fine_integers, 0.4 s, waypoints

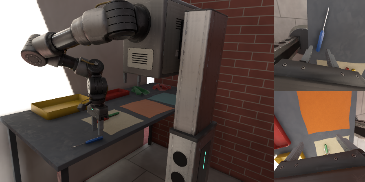R 429 -222 183, 0 0 -100, -100 0 0, 110. L 243 213 52, 0 0 -100, 99 -16 0, 43. Base. Camera -392 718 448, 62 -75 -25, -76 -64 4
42852,-22158,18259,-22173,22211,-19,11000,24322,21336,5228,23912,20305,-13,4324,0,0,0

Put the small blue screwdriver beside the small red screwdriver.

42851,-22147,18261,-22174,22212,-21,11000,24337,21304,4852,23914,20311,-9,4324,-3,1,-4
